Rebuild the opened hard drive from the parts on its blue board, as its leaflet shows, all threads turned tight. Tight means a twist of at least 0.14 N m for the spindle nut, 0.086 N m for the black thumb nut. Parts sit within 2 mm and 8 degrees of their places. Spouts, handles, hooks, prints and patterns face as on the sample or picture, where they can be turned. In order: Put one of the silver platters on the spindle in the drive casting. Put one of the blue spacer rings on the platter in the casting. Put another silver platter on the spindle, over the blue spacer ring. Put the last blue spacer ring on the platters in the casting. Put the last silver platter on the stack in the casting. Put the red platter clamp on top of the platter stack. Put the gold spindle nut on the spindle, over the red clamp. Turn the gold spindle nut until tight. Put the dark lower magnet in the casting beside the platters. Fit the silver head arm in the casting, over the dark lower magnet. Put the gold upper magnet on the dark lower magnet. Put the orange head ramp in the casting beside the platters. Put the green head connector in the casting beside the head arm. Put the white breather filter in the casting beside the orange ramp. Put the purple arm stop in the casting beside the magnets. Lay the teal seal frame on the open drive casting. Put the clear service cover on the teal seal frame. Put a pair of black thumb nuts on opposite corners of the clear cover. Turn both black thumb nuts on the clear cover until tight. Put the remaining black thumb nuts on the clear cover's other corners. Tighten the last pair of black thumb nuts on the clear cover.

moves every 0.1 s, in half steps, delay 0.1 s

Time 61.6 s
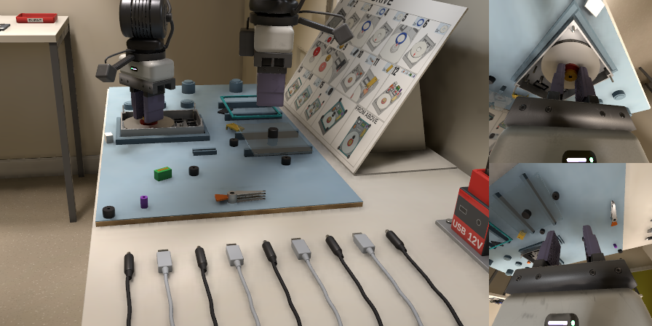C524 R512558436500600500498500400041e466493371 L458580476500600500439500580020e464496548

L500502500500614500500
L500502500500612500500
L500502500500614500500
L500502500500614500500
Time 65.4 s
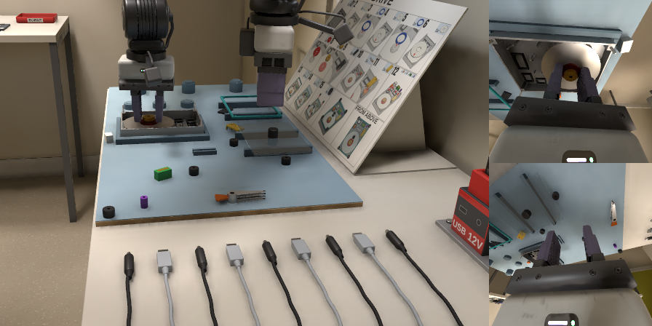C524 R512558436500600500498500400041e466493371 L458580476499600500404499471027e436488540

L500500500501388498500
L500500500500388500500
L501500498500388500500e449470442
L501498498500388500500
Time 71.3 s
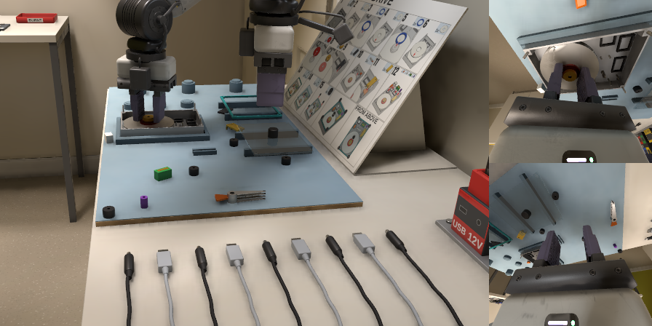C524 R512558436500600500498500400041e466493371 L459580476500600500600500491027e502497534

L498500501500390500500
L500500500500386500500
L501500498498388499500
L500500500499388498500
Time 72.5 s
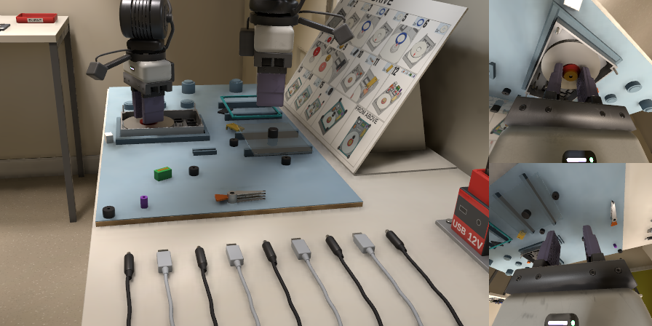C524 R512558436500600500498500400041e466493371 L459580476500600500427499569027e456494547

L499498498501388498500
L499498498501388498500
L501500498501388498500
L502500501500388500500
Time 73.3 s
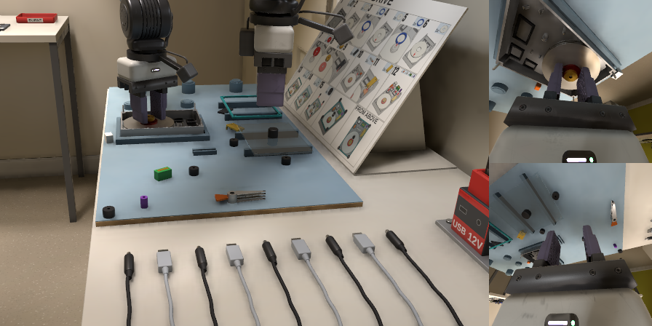C524 R512558436500600500498500400041e466493371 L458580476500600500440500420027e427484532

L502500499500388500500
L501498498500388500500
L499498498501388498500
L500500500501396498500
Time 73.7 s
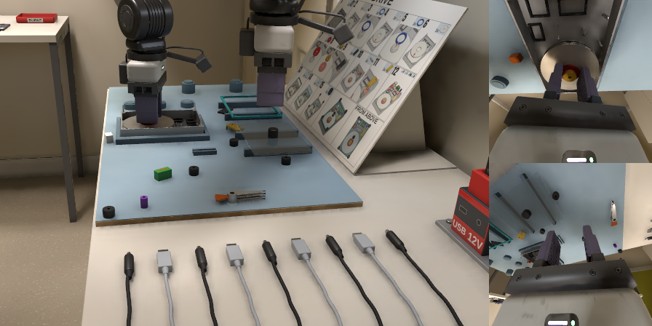C524 R512558436500600500498500400041e466493371 L459580476500600500519500402027e417476516

L498500499500436500500
L500500500500476500500
hold
hold
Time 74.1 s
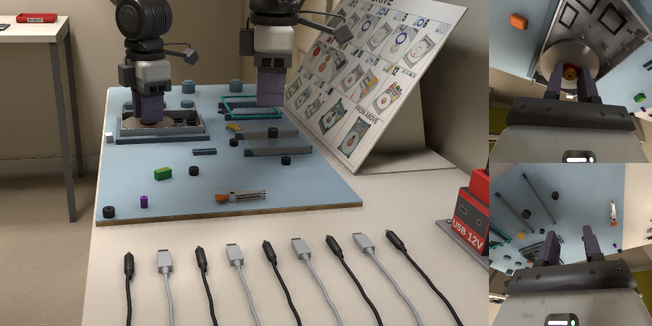C524 R512558436500600500498500400041e466493371 L458580476500600500556500417027e415473509

hold
hold
L500500500500500500473
L500500500
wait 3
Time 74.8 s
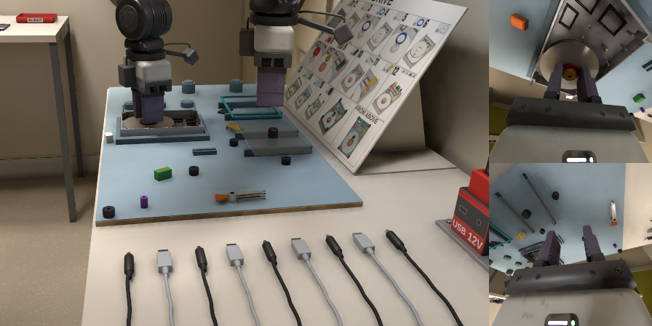C524 R512558436500600500498500400041e466493371 L458580476500600500556500417022e415473509

hold
hold
hold
L502500499500526500500e508510528
L502500499500570500500
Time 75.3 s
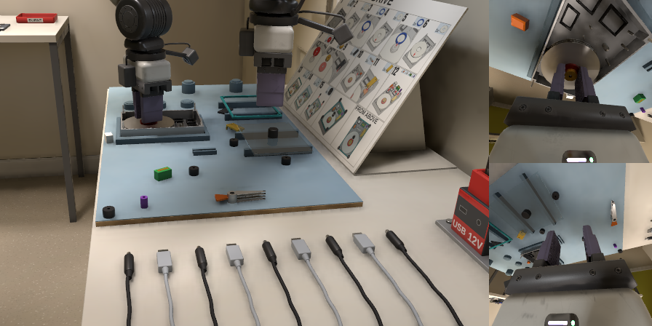C524 R512558436500600500498500400041e466493371 L458580476500600500550500413021e415474511

L502500501500602500500
L502500501500612500500
L500500500500614500500
L500500500500614500500
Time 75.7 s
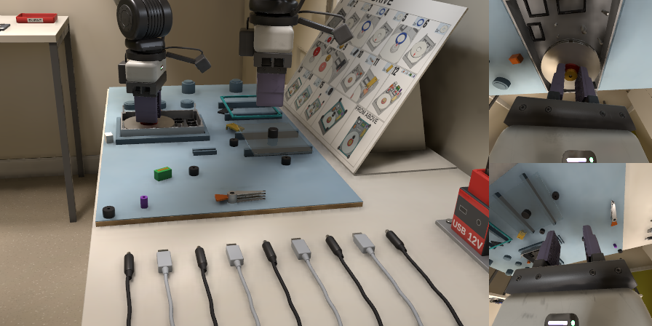C524 R512558436500600500498500400041e466493371 L458580476500600500474500403021e423481527

L500500500500614500500e559534568
L500500500500614500500
L502500501500614500500
L502500501500614500500
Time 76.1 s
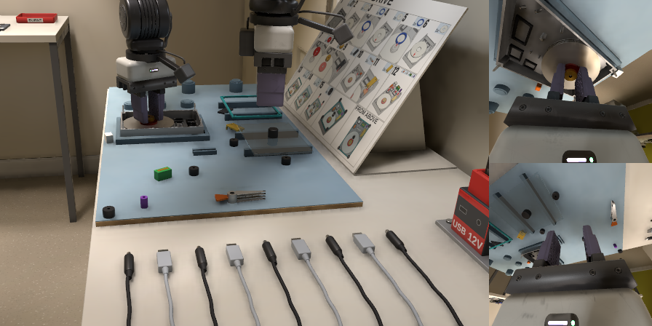C524 R512558436500600500498500400041e466493371 L458580476500600500411500455021e436488539

L502500501500614500500
L502500501500612500500
L500500500498612499500
L500500500500614500500
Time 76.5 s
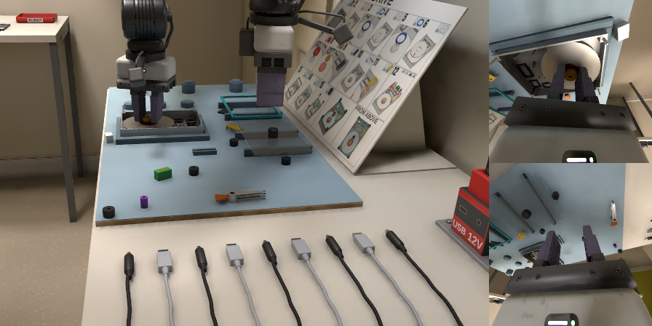C524 R512558436500600500498500400041e466493371 L458580476500600500407500536021e450493546

L500500500500614500500
L500500500500612500500
L500500500500612500500
L500500500500612500500e580512497
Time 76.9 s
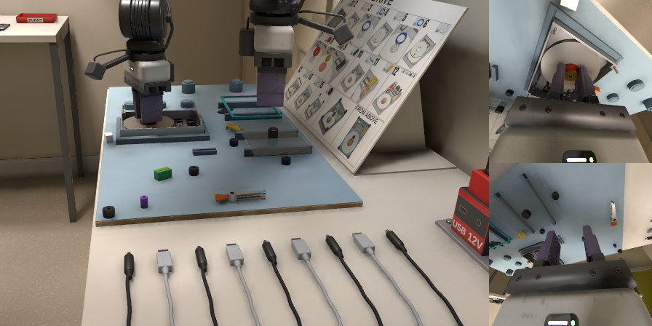C524 R512558436500600500498500400041e466493371 L458580476500600500465500594021e465496548

L500500500500614500500
L500500500500614500500
L500500500500612500500
L500500500500612500500
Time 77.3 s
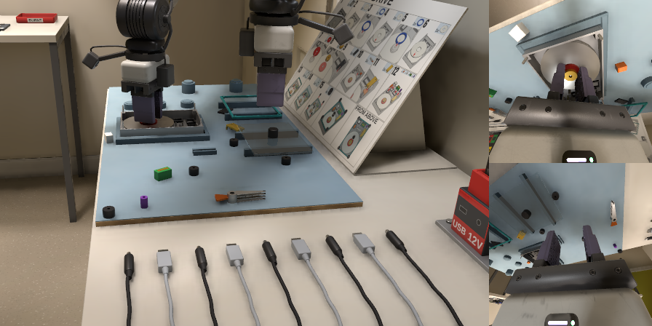C524 R512558436500600500498500400041e466493371 L458580476500600500546500589021e482498545

L500500500500612500500
L502500501500612500500
L502500501502612501500
L502500501502612501500
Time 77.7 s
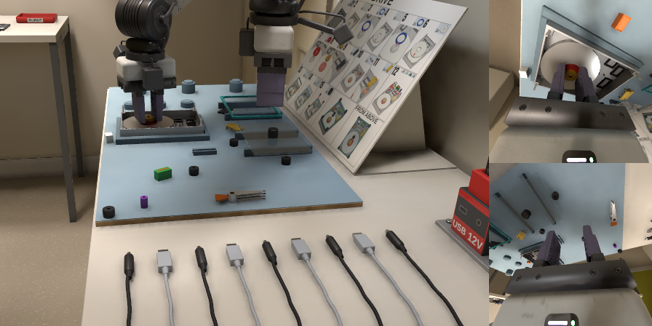C524 R512558436500600500498500400041e466493371 L458580476500600500597500525021e497497538

L502500501500588500500
L502500501500544500500
hold
hold
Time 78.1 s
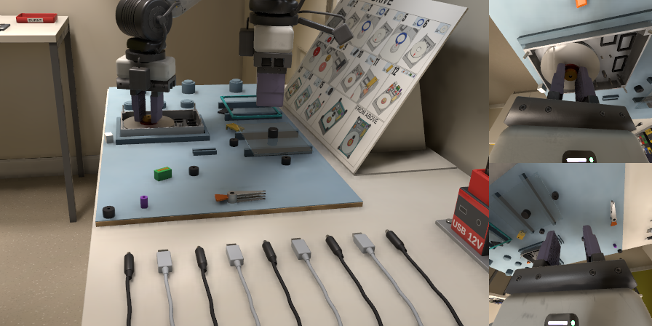C524 R512558436500600500498500400041e466493371 L458580476500600500599500485021e504497532

L502500501500498500510
L502500501500498500507
hold
hold
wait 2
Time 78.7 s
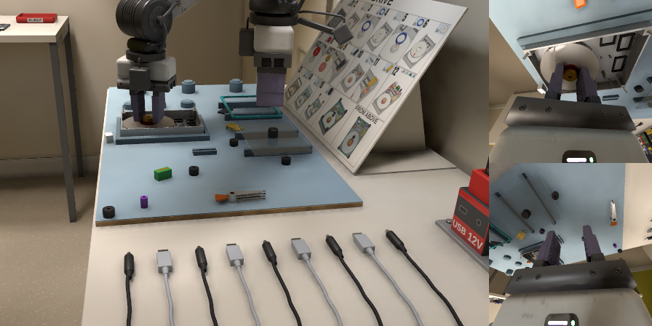C524 R512558436500600500498500400041e466493371 L459581476500600500599500485028e504497533

L497500497500492500500
L499500498500452500500
L498500499500410500500
L498498501500390500500
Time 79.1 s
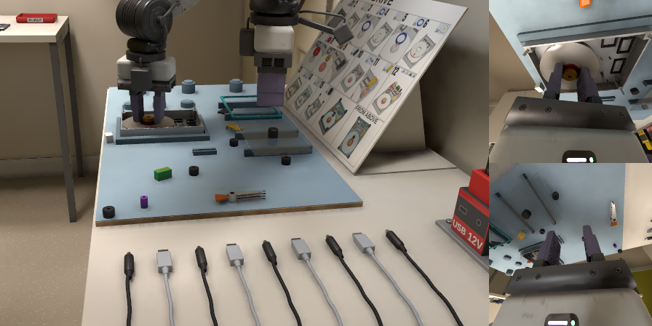C524 R512558436500600500498500400041e466493371 L459581476500600500600500509028e498497537

L500500500500388500500
L502500501498388499500
L500500500501388498500
L498500499501388498500
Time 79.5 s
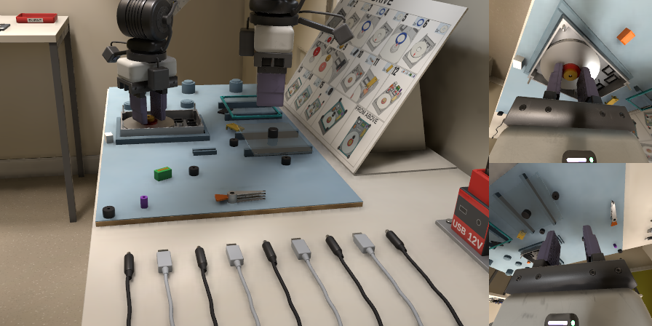C524 R512558436500600500498500400041e466493371 L459580476500600500561500579028e483498545

L499500498500388500500
L500500500498386499500
L500500500501386498500
L500500500501388498500
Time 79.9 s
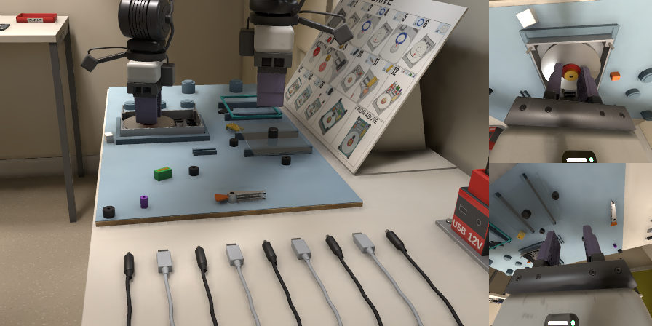C524 R512558436500600500498500400041e466493371 L459581476500600500481500598028e467496548

L501500498500388500500
L500500500500388500500
L498498499501388498500
L498498499501388498500
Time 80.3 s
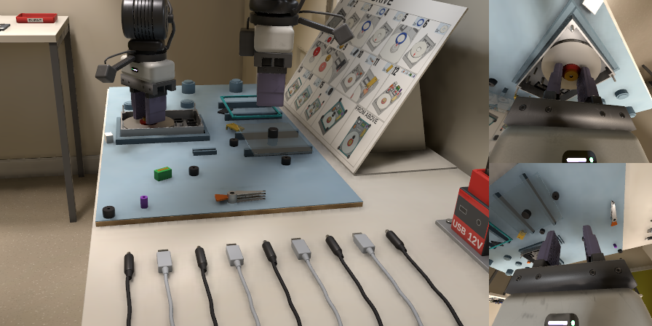C524 R512558436500600500498500400041e466493371 L459581476500600500414499552028e451493546

L501500498500388500500
L502500499500388500500
L500500500501388498500
L498500499501388498500
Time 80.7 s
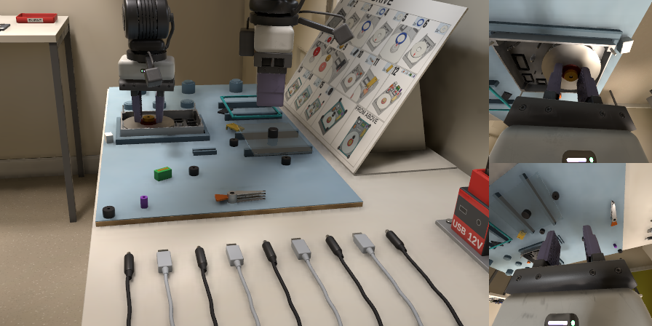C524 R512558436500600500498500400041e466493371 L459581476500600500404500471028e436488540

L498500499500388500500e443474455
L501500498500388500500
L502498499501388498500
L501498498501388498500
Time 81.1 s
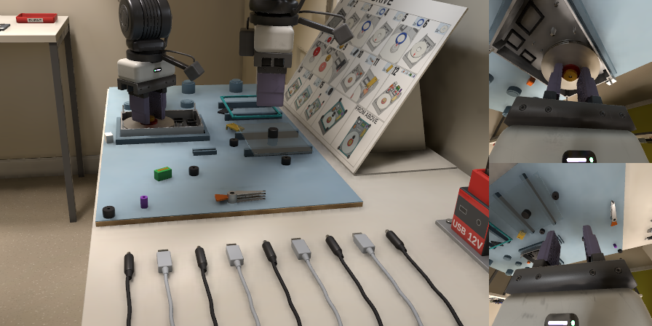C524 R512558436500600500498500400041e466493371 L459581476500600500457500410028e424482528

L500500500500388500500
L500500500500388500500
L500500500500396500500e472468427
L498500499500434500500
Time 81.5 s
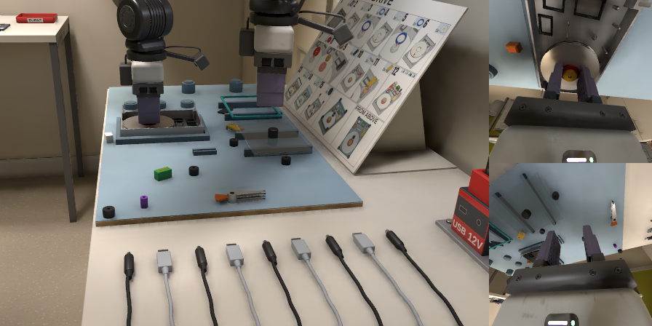C524 R512558436500600500498500400041e466493371 L458581476500600500538500408028e416475512

hold
hold
L500500500501500498500
hold
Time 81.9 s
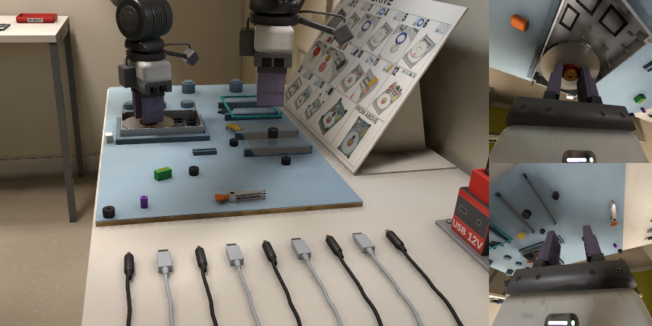C524 R512558436500600500498500400041e466493371 L458581476500600500555500417028e415474510

hold
L501498498500500500472
hold
L500500500
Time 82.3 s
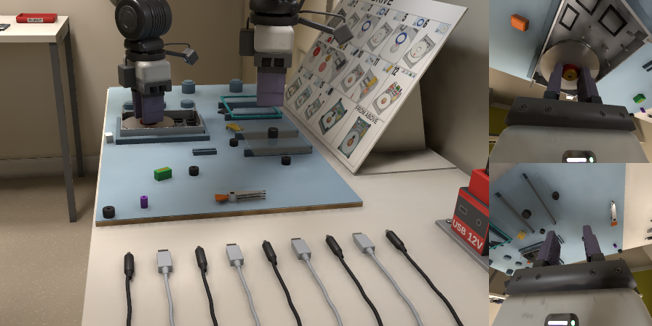C524 R512558436500600500498500400041e466493371 L458580476501600500556500417028e415473510

hold
hold
hold
L502500501500508500500
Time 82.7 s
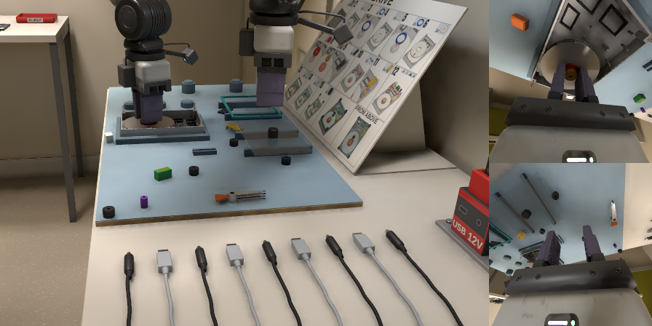C524 R512558436500600500498500400041e466493371 L458580476500600500556500417020e415473510

L502500499500548500500
L502500499500590500500
L502500501500608500500
L502500501500612500500e546538581
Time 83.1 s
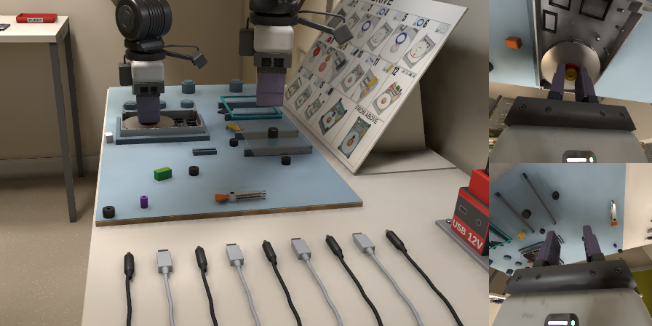C524 R512558436500600500498500400041e466493371 L458580476500600500505500400020e419478521

L500500500500614500500
L500500500500614500500
L500500500500614500500
L500500500500614500500
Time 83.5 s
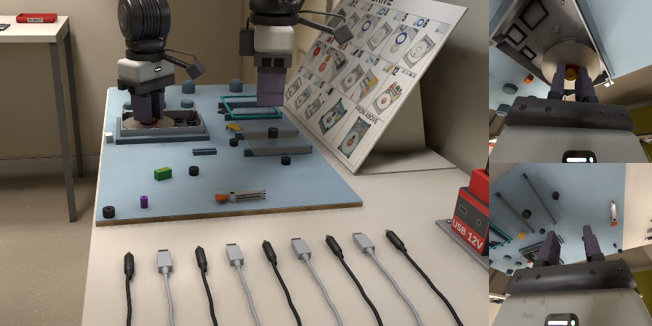C524 R512558436500600500498500400041e466493371 L458580476500600500429500430020e431485535

L502500501500612500500
L502500501500612500500
L502500501500612500500
L501500498500614500500
